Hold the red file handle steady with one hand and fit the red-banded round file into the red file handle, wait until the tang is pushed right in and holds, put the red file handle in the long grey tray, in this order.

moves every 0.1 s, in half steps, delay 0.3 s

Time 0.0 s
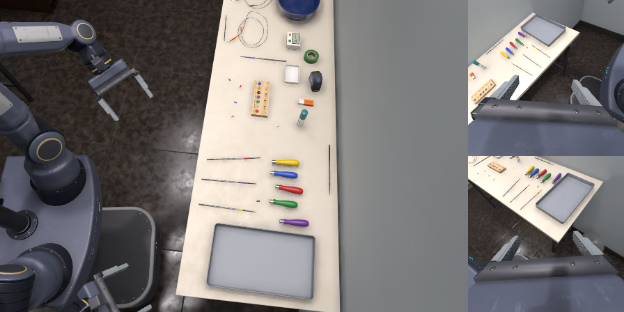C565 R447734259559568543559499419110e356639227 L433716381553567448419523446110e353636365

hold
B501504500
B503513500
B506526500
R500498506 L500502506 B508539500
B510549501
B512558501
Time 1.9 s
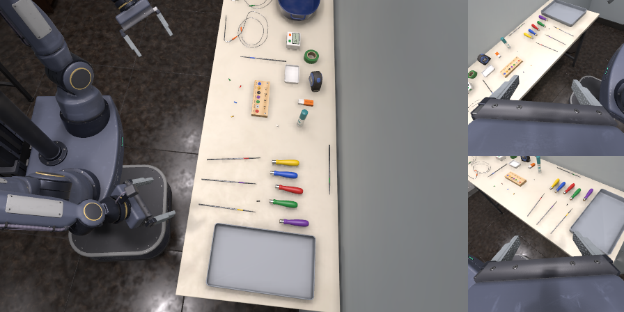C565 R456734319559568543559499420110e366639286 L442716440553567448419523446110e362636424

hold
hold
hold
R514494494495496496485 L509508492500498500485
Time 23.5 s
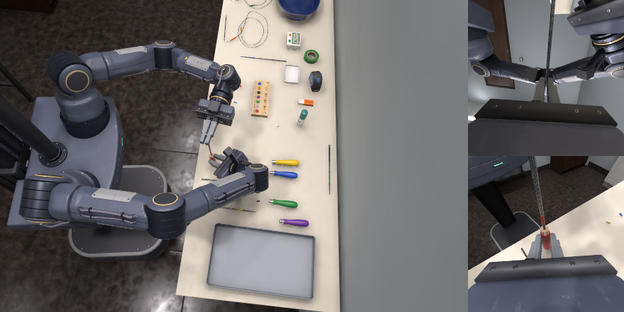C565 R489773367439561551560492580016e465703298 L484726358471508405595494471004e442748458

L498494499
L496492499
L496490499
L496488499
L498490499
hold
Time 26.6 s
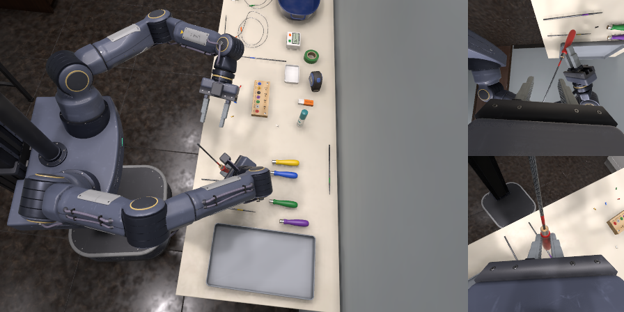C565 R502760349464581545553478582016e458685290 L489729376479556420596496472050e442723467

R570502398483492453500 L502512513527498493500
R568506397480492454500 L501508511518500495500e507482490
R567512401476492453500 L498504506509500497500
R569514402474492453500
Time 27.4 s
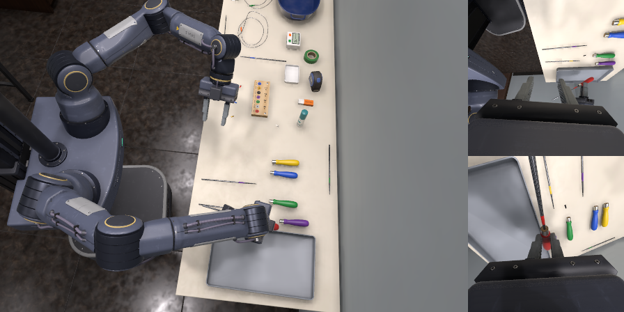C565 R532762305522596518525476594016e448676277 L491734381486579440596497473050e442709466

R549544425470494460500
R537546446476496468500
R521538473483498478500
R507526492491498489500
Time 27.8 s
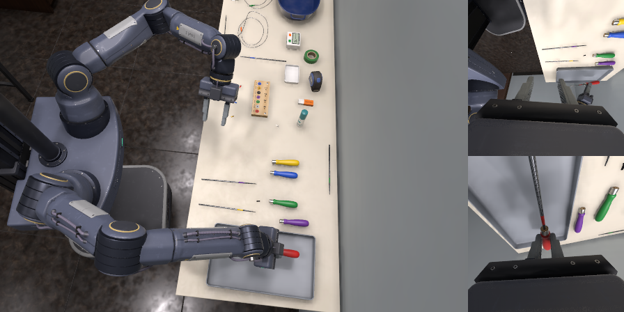C565 R545769285550586501514491599016e448678275 L491734380486579440596496473050e442709466

R500514500
hold
hold
hold
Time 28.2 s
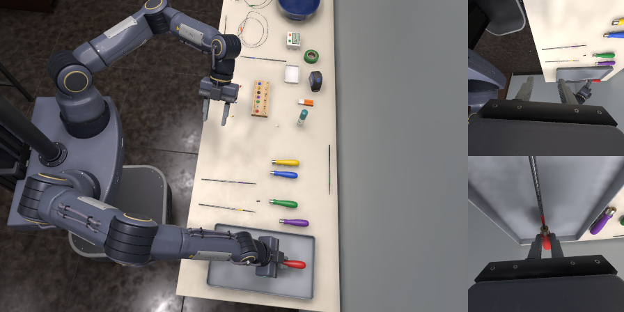C565 R549777280562578493511500599016e452681280 L491734381486579440596496473050e442709466

hold
hold
R497498503
hold
R498498501
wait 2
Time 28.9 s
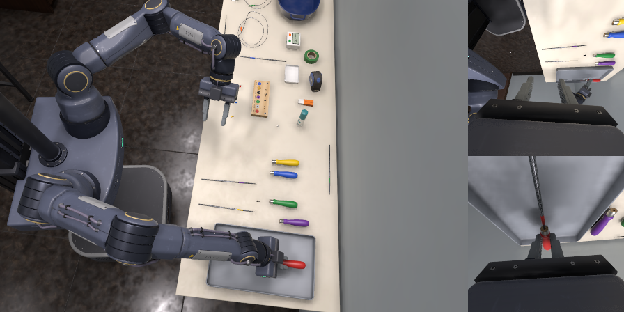C565 R549777280561579493511500599016e452681281 L491734380486579440596496473050e442709466

R498508501
R498516499
R498524499
R498528499
R498526499
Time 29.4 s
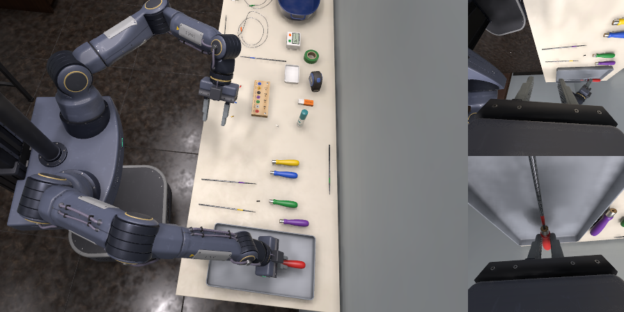C565 R549778280561579493511500599016e453681281 L491734380486579440596496473050e442709466

R500518500
R498510499
R496508501
hold
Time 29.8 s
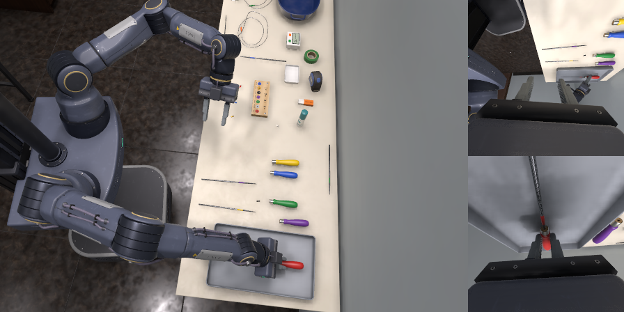C565 R549784280561579493511500599016e455685282 L491734380486579440596496473050e442709466

hold
hold
R498498499500500500524
hold
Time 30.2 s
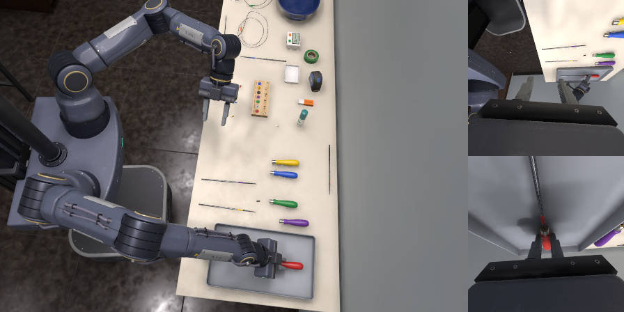C565 R550786280562578493511500599016e456686283 L491734380486579440596496473050e442709466

hold
hold
hold
hold
R498494501
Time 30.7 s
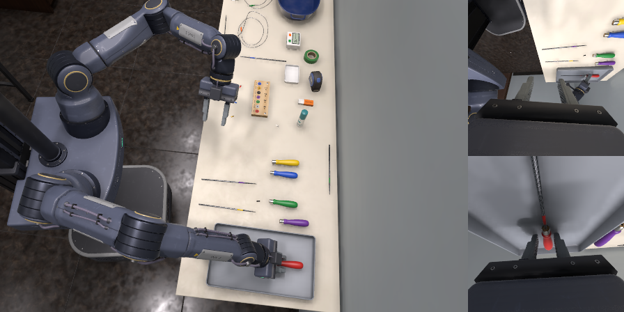C565 R550786280562578493511500599039e456686283 L491734380486579440596496473050e442709466

R493484502
R489466503500500500507e488480492
R483446501e477464487
R479426500500500500515e468450488
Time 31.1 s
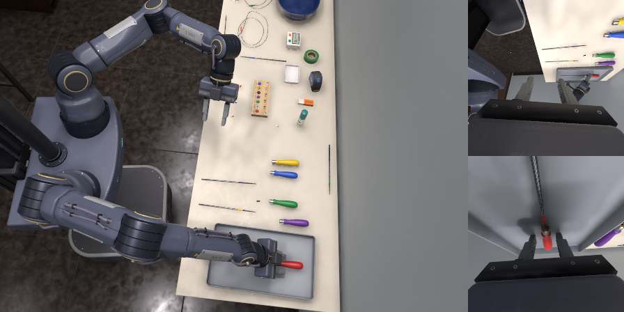C565 R549785280562579493511500599040e456686283 L491734380486579440596496473050e442709466

R474410503e460442488
R474402505500500500509e452440486
R472402502e451444483
R476420503e458458487
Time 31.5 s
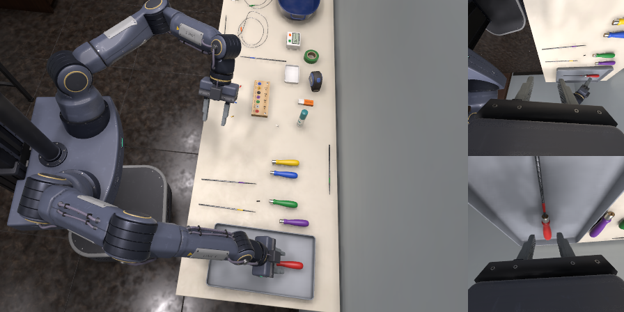C565 R547775280562578493511500599051e451678281 L491734380486579440596496473050e442709466

R482440503
R491466503
R496484499
R498496499
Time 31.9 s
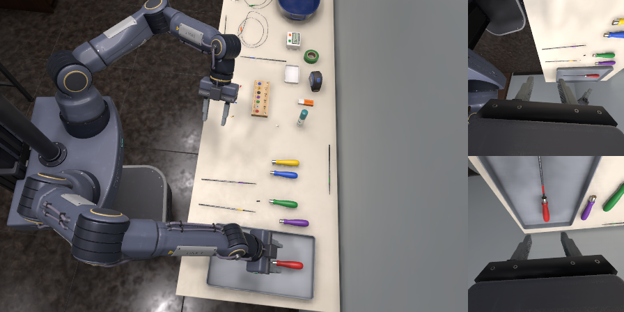C565 R541756281562578493511500599060e440665278 L491734380486579440596496473050e442709466

hold
hold
hold
hold
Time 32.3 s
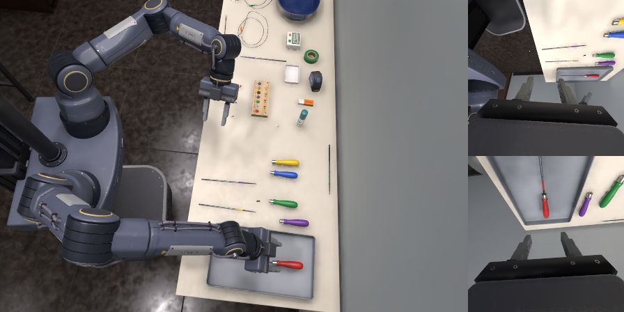C565 R540751281561579493511500599060e438663278 L491734380486579440596496473050e442709466

hold
hold
hold
hold
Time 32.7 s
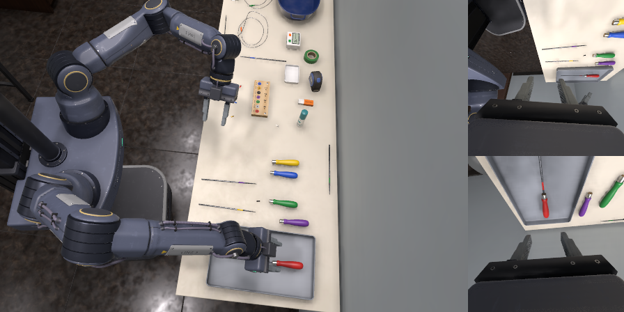C565 R540751281561579493511500599060e438663278 L491734380486579440596496473050e442709466

hold
hold
hold
hold
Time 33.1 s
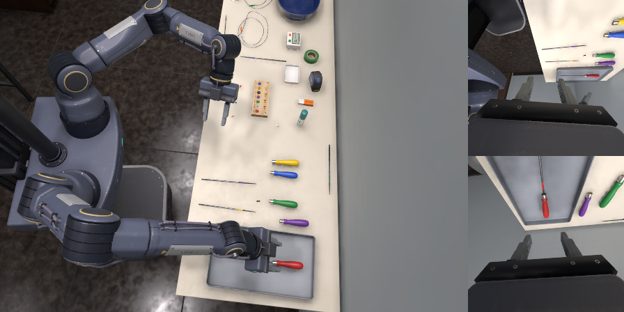C565 R540751281561579493511500599060e438663278 L491734380486579440596496473050e442709466

hold
hold
hold
hold
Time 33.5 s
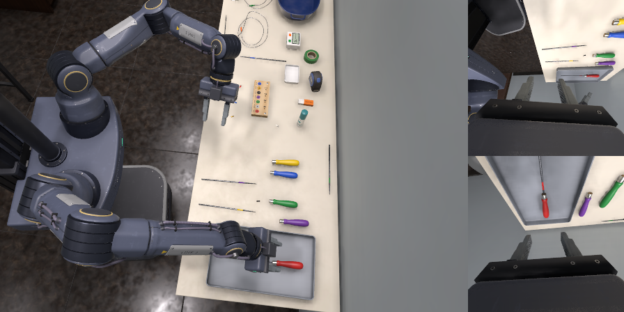C565 R540751281561579493511500599060e438663278 L491734380486579440596496473050e442709466

done
